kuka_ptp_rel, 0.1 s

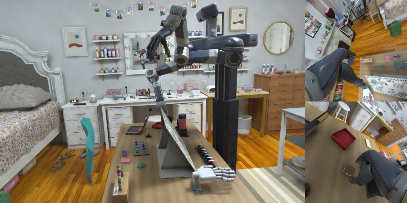R joints 33 65 -134 82 81 -80 -157, 289 -236 47, 0 0 -100, -77 -64 0, 35, tips 15 13 124, 15 81 125, 6 44 74, -10 40 66, -22 39 59. L joints -36 98 46 77 -64 -105 -31, 569 167 602, 0 0 -100, -100 0 0, 96, tips 15 12 123, 21 -106 124, 4 -106 125, -13 -107 122, -28 -104 102. Torso joints 721. Base. Camera 1115 1052 595, -48 -85 -21, -87 50 -5

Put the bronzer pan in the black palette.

R: PTP_REL {A1 -0.11, A2 -0.35, A3 -0.09, A4 -0.62, A5 -0.11, A6 0.21, A7 -0.29}
R: GRIP(34.7)
